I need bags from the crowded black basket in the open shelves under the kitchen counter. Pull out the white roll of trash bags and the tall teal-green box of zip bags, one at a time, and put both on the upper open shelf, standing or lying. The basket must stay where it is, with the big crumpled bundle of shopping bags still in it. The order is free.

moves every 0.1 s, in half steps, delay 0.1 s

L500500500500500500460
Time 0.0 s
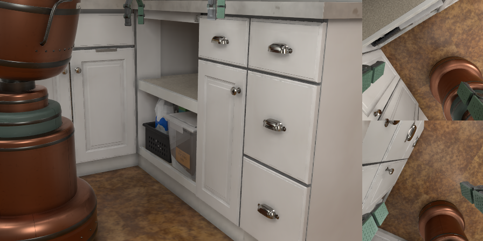C515 R527510587500600500473500404138e455452535 L453521710500600500473500404138e399468777

L499514486500500500460
L499538466500498500460
L500564440498498498460
L499586422498496498460
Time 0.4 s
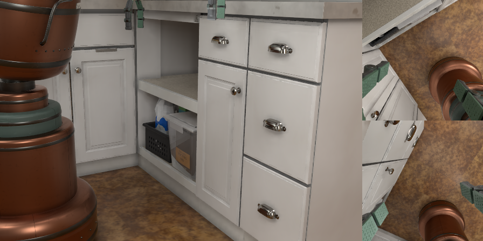C515 R527510587500600500473500404138e455452535 L453527706500600500474500403119e404466777

R498498498 L499584422496496498460
L498572436496496500500e588430478
L499556448494496499500e579428471
L498550458494496499500e567456474
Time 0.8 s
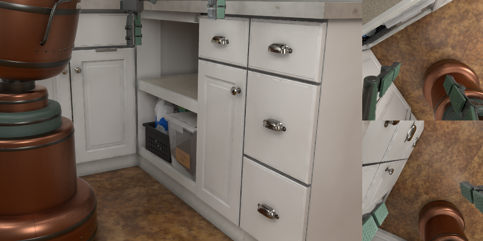C515 R527509587500600500473500404138e455452535 L453540694500600499476499403082e420454773

L500552456494494499500e554538485
R500500500 L502568442492492499500
L499584426490490501500
L498596413488486503500
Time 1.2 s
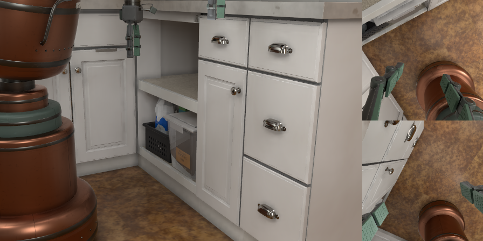C515 R527509588500600500473500404138e455452535 L453551685501600496480496402079e428469770

L499602409487484505500
L497604409485480505500
L496608411481476506500
L496606413477470508500
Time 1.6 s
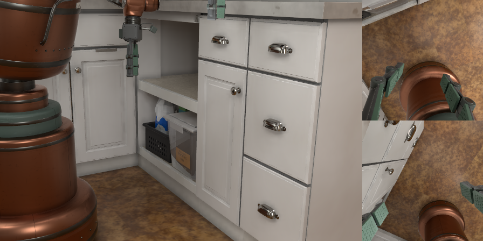C515 R527509587500600500473500404138e455452535 L453569670498599487492487401079e431496762

L496604417475468508500e457608462
L497598423473464509500e447594469
L496590433473464509500e438580474
L497578443471462511500e436564480
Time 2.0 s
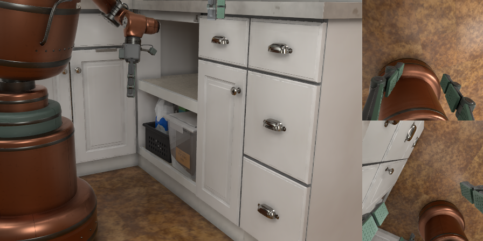C515 R527510587500600500473500404138e455452535 L453586656496596472513473405079e424514755

L497570451471462511500
L498562460471462511500
L497556464473462511500
L499548470473462511500
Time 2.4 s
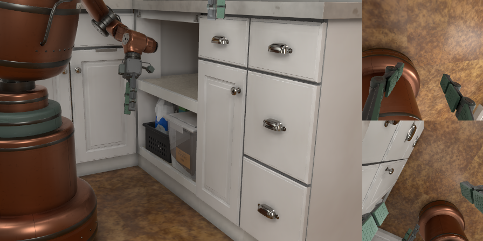C515 R527510587500600500473500404138e455452535 L452597649497591458532461414079e416521753

L499544474473462511500
L498540478473464511500
L498538480473464511500
L498534484473464511500e425526483
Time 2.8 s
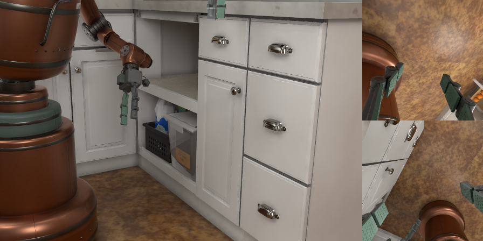C515 R527509587500600500473500404138e455452535 L452605644502581442555451432079e402527750

L497530486473462513500
L497528488473462513500
L497526490475462514500
L497524492475462514500
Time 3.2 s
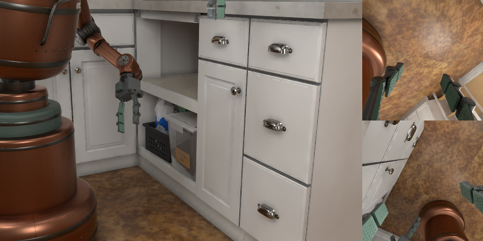C515 R527509587500600500473500404138e455452535 L452610641509572431572447455079e390532746

L498520496475462512500
L498518498475462512500
L498516500475462512500
L498516500473462513500
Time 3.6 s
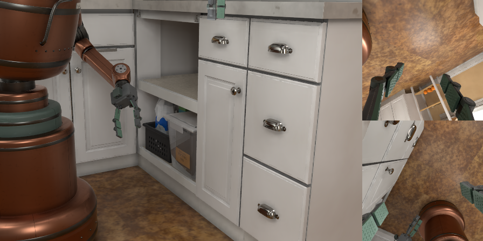C515 R527509587500600500473500404138e455452535 L451613641520562424583448480079e377535740

L498514500473462513500
L498512502475464514500
L498510504475464514500
L497508506475462514500
